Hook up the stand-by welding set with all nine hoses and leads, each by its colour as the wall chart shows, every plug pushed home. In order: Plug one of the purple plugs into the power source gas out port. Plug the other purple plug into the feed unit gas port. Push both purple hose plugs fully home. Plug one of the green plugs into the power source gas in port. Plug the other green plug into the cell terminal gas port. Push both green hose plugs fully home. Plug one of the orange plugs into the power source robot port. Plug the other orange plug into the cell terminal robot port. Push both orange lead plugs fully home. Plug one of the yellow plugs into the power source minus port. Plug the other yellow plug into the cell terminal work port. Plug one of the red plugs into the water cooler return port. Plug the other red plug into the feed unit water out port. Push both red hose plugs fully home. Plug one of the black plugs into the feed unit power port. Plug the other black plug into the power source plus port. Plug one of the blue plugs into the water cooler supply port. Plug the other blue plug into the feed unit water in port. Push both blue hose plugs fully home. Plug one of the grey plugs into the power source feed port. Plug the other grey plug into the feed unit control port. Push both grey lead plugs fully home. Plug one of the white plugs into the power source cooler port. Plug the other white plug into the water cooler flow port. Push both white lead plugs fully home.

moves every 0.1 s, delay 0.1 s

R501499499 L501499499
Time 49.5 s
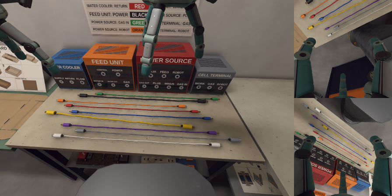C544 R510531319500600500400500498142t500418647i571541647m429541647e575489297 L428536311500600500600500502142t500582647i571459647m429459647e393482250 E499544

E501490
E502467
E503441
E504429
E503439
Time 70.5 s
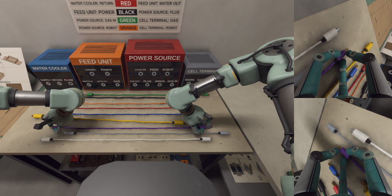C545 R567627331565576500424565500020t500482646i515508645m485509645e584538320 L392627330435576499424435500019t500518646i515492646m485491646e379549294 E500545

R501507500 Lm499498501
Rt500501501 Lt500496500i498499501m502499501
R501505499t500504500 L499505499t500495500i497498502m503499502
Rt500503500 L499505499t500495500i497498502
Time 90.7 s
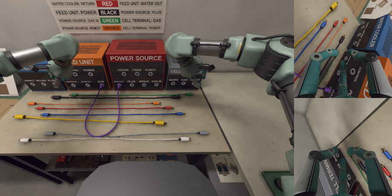C545 R563590371561577519427564478029t500477647i519511647m480511647e584536319 L393590371439577520427436523030t500523647i520488647m480488646e387543302 E500545

hold
hold
hold
R501506502 L501505502
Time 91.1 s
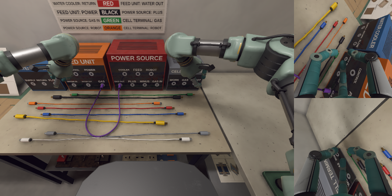C545 R563590371562576519427564478029t500477647i519511647m480511647e584536319 L393590371439577520427436523030t500523647i520488647m480488646e387543302 E500545

R500515506 L501514506
R500527510 L500526510
R500536512 L501535513
R501545513 L501544514
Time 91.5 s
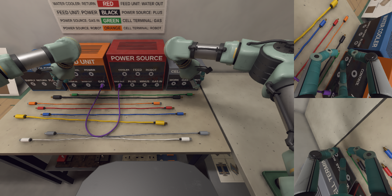C545 R563596374562577519427564478029t500477647i519511647m480511647e583542321 L393596374439577519427436523030t500523647i520488647m480488646e389548304 E500545

R501549514 L501548513
R501547513 L501546512
R501541511 L501540511
R500530509 L500529509
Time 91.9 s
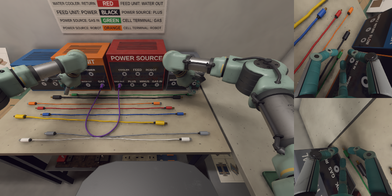C545 R563609378562577518427564478029t500477647i519511647m480511647e581551322 L393609377439577519427436523030t500523647i520488647m480488646e391555306 E500545

R501520506e492526501 L501519507
R500511504 L501510504
hold
hold
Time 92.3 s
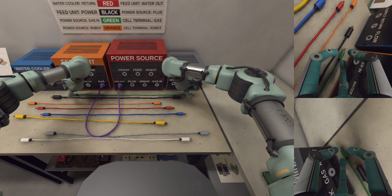C545 R563616381562577519427564478029t500477647i519511647m480511647e579560322 L393616380439577519427436523030t500523647i520488647m480488646e394560307 E500545

hold
hold
R503503504500499500500t500502500i499499500m501500500 L499503504500501501500t500497500i497502500m503502500
R504508510500498500500t500505498i495497498m505497498 L497508510500502501500t500496499i496502499m503502499
R507515516500497500500t500503500i498498500m503499500 L494515517500503501500t500497500i498502500m502501500
